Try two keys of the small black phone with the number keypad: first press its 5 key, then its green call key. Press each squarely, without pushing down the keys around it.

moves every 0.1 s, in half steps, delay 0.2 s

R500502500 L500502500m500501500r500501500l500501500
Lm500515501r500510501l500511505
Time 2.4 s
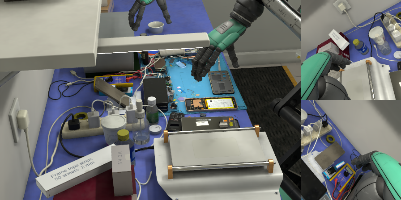C532 R497658631501600500407501463096t515488623i521606624m504606625r487607622l472604602e577596702 L538653543500600500593500535096t515512623i521394624m504394625r487393622l472396602e604624479

Lm500518501r499518503l497515507
Lm499515502r497518503l496516506
Lm499517498r497518501l497516504
Lm500517498r499518499l498516503
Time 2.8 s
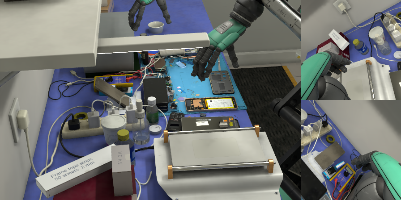C532 R497658631501600500407501463096t515488623i521606624m504606625r487607622l472604602e577596702 L538653543500600500593500536096t515512623i521394624m504408626r487406624l470407608e604624479

Lm501517497r501517498l500516502
Lm501516495r502517497l502515500
Lm501516494r502516496l504514499
Lm501515493r502516495l505514498
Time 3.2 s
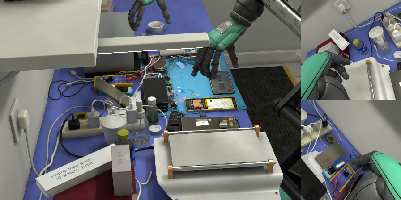C532 R497658631501600500407501463096t515488623i521606624m504606625r487607622l472604602e577596702 L538653543500600500593500536086t515512623i521394624m504428624r486427623l468427612e604624479

Lm501514492r502515494l506513497
Lm500513491r502515493l506513496
Lm500513491r502514492l505513495
Lm500512490r502513491l505512494
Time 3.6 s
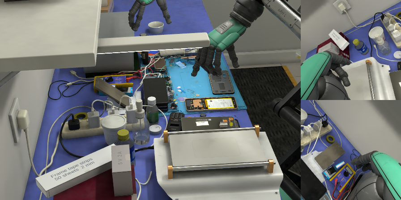C532 R497658631501600500407501463096t515488623i521606624m504606625r487607622l472604602e577596702 L538653543500600500593500536077t515512623i521394624m505447615r488447617l474444609e604624479

Lm500511489r501512490l504512493
Lm500510489r501511489l504511492
L502504501m500509488r501510489l505510491
Lm500508488r501509488l504509491
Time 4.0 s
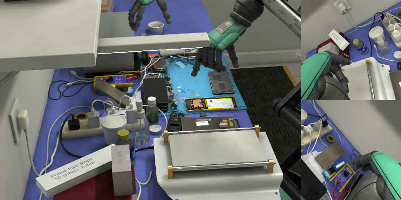C532 R497658631501600500407501463096t515488623i521606624m504606625r487607622l472604602e577596702 L538653543500600500593500536069t515512623i521394624m505462602r490463606l479460601e604624479

Lm500507488r501508488l504506492
Lm500504489r501506489l504504493
Lm500501492r501503491l503502494
L500502500501502498500m500499494r500501493l503501495
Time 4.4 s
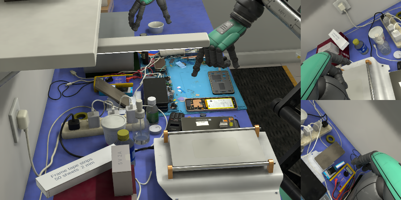C532 R497658631501600500407501463096t515488623i521606624m504606625r487607622l472604602e577596702 L538654543500600500593500536065t515512623i521394624m505471587r491475591l481470591e604624479

L497506501502508494500m501498495r500500494l503501495
L497512503503514490500m501498495r500500494l503500495
L496518505503522484500m500498495r500499494l503500495
L494520506504528480500m500498495r500499495l503500495
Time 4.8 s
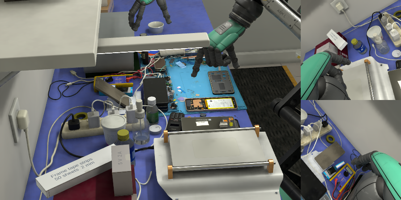C532 R497658631501600500407501463096t515488623i521606624m504606625r487607622l472604602e577596701 L538654543503600501595497532065t515512623i521394624m505471579r492476582l482473584e604624479

L489522507507532477500m500498495r499499495l502500495
L487524506507532477500m500497496r499498495l502500495
L487524506505532478500m500497496r499498496l502500495
L487524508505532478500m500497496r499498496l502499495
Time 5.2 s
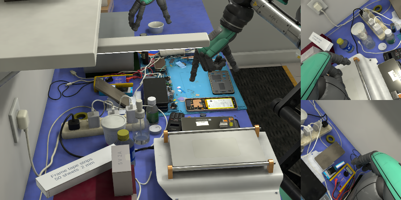C532 R497658631501600500407501463096t515488623i521606624m504606625r487607622l472604602e577596701 L537658544518598502598482513066t515512623i521394624m506468572r492475575l482473578e604626480

L486524510505532478500m500497496r499498496l502499495
L484526510507532477500m500497497r499497496l502499495
L482528509507532477500m500496497r500497496l502499495
L481528508505532478500m500496497r500497497l502499495
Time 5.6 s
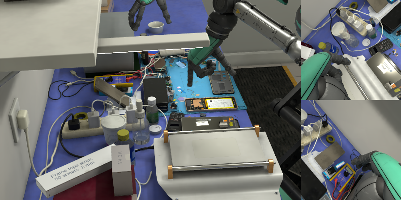C532 R497658631501600500407501463096t515488623i521606624m504606625r487607622l472604602e577596701 L535663546533594500594467490068t515512623i521394624m506464567r492473569l482472573e600628483

L480526510505532478500r499497497l501499496
L479528512505530478500r499497497l501498496
L477530514505530478500r499497497l501498496
L477530514505530478500r499497497l501498496
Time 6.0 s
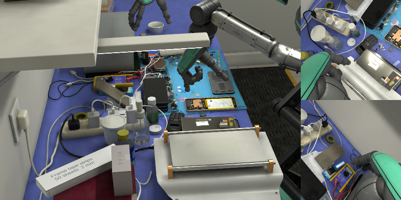C532 R497658631501600500407501463096t515488623i521606624m504606625r487607622l472604602e577596701 L531667548548588494582453468070t515512623i521394624m506460564r491469565l482471568e594631489

L477528514507530479500r499497497l501498496
L479526512506528481500r499496497l500498496
L484522510502522486500l500498496
L489516507501514492500l500498496
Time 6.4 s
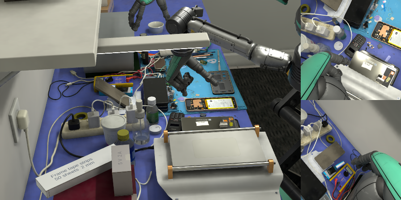C532 R497658631501600500407501463096t515488623i521606624m504606625r487607622l472604602e577596701 L527673550559580487566443450071t515512623i521394624m506460564r490465560l481469563e586632500

Ll500497497
Ll500497497
L500502500500500500500l500497497
Ll500497497
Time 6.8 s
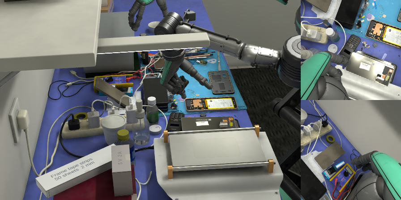C532 R497658631501600500407501463096t515488623i521606624m504606625r487607622l472604602e577596701 L525675551562576482558440444071t515512623i521394624m506460564r490462559l480466558e582632507

Ll500498497
L499504504
L497512522l500499499
L493526542e489502528
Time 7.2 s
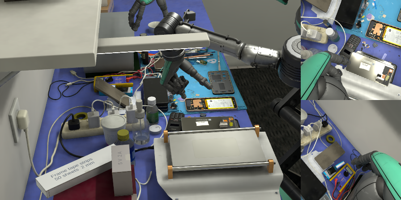C532 R497658631501600500407501463096t515488623i521606624m504606625r487607622l472604602e577596701 L525675551562576482558440444071t515512623i521394624m506460564r490462559l479463555e582632507

L489540562e484506543
L487552567
L491562562
L491564548e491516541
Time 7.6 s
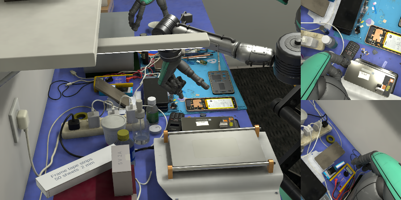C532 R497658631501600500407501463096t515488623i521606624m504606625r487607622l472604602e577596701 L524681561562576482557440444071t515512623i521394624m506460564r490462559l479462554e580633513

L495558530e495506528
L497546516
L498532506
L499522502
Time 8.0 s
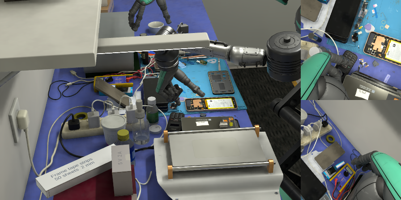C532 R497658631501600500407501463096t515488623i521606624m504606625r487607622l472604602e577596701 L522692569562576482557440445071t515512623i521394624m506460564r490462559l479462554e578636522

hold
hold
hold
L500510500
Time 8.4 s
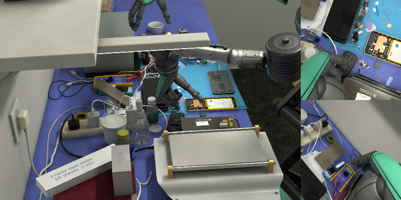C532 R497658631501600500407501463096t515488623i521606624m504606625r487607622l472604602e577596701 L522696570562576482558440444071t515512623i521394624m506460564r490462559l479462554e578638523

L500520500
L500526500
L500524500
L500520500
L500518500
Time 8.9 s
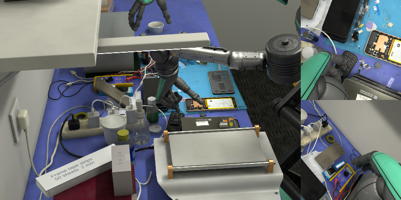C532 R497658631501600500407501463096t515488623i521606624m504606625r487607622l472604602e577596702 L522699570562576482558440444071t515512623i521394624m506460564r490462559l479462554e578639524

L500518500
L500518500
hold
L503514497
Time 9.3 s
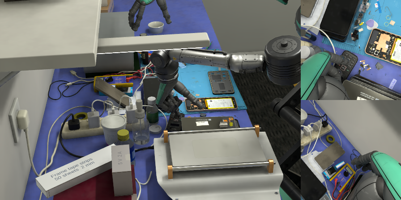C532 R497658631501600500407501463096t515488623i521606624m504606625r487607622l472604602e577596702 L522702570562577482558440444070t515512623i521395625m506460564r490462559l479462554e578641525

hold
hold
L505500497
L506490495
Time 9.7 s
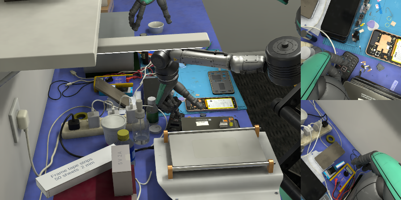C532 R498658631501600500407501463096t515488623i521606624m504606625r487607622l472604602e577596701 L521702570561578483559442444069t515512623i522398625m506460564r490462559l479462554e578641525

L508484488
L510484482
L514494477
L514504477
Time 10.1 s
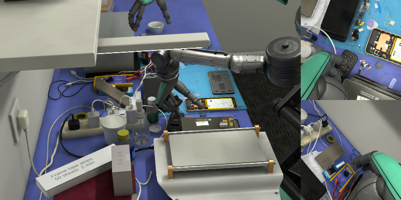C532 R497658631501600500407501463096t515488623i521606624m504606625r487607622l472604602e577596702 L522701569562577482558441444070t515512623i521394624m506460564r490462559l479462554e579640523

L509514484
L504516495
L500520500
L500520500
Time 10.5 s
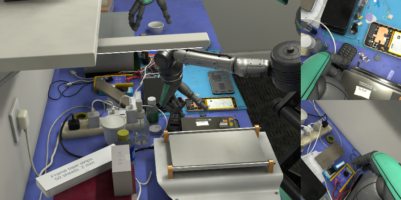C532 R497658631501600500407501463096t515488623i521606624m504606625r487607622l472604602e577596702 L524700565562577482558440444070t515512623i521394624m506460564r490462559l479462554e580641518

L500516500
Le500498500
hold
hold
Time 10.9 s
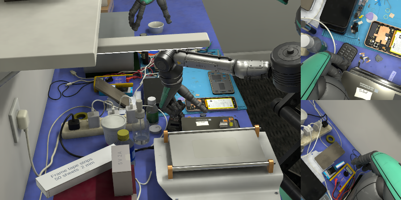C532 R498658631501600500407501463096t515488623i521606624m504606625r487607622l472604602e577596702 L524702565561577483558441444069t515512623i521397625m506460564r490462559l479462554e580642518

L505498497t500493502i500501500m500501518r500503516l502504511
L505480497t500498500i499498499m499472554r498482552l501497539
L503450499t500501500i500497499m498439559r496435561l496464554
L503424499r495435545l489433537
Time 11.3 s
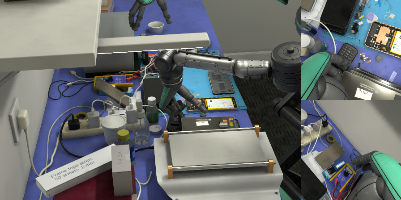C532 R497658631501600500407501463096t515488623i521606624m504606625r487607622l472604602e577596701 L524702565561577483558442444068t515511623i521397625m506461567r490464561l479463556e580641517

L509408497m499459511r499450513l492440513
L515404492m500482500r501480498l497466495e502454473
L522412484r502490499l501487494
L529428480
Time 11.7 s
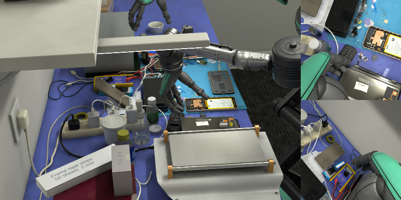C532 R497658631501600500407501463096t515488623i521606624m504606625r487607622l472604602e577596702 L525689565562577482558440444096t515512623i521394624m504402626r486403623l471409608e580636515

L529450482
L524470484
L513486492
Ll500501501
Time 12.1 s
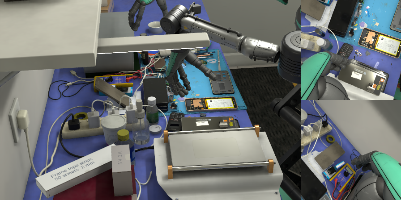C532 R497658631501600500407501463096t515488623i521606624m504606625r487607622l472604602e577596702 L530673561562577482558440444096t515512623i521394624m504394626r488393622l472396602e582630507

hold
Ll500499500
hold
hold
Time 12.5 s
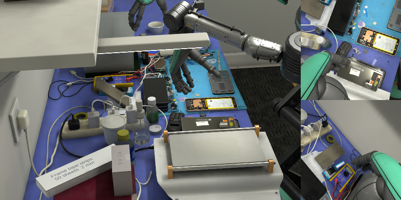C532 R497658631501600500407501463096t515488623i521606624m504606625r487607622l472604602e577596702 L532671560562576482558440445096t515512623i521394624m504394626r488393622l472396603e583629505

hold
hold
hold
hold
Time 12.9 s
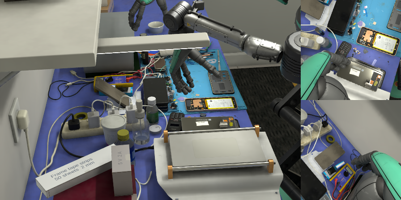C532 R497658631501600500407501463096t515488623i521606624m504606625r487607622l472604602e577596702 L532671560562576482558440444096t515512623i521394624m504394626r488393622l472396603e583629505

hold
hold
hold
hold
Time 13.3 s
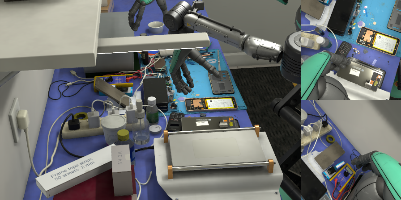C532 R497658631501600500407501463096t515488623i521606624m504606625r487607622l472604602e577596702 L532671560562576482558440444096t515512623i521394624m504394626r488393622l472396603e583629505

done
